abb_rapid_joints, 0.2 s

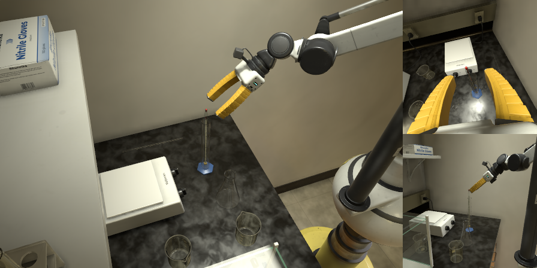R joints -48 7 124 34 55 130, 326 513 1210, 4 73 -68, 100 -5 0, 66. Torso joints 209. Camera -352 789 1860, 65 -22 -73, -33 -94 0
MoveAbsJ [-48.5,6.7,123.7,33.9,55.0,130.1], vmax, fine, tool0;
g_MoveTo 65.7;
Set_torso [208.6];

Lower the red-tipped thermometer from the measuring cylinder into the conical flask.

MoveAbsJ [-49.8,10.6,126.2,33.5,54.7,131.1], vmax, fine, tool0;
g_MoveTo 50.9;
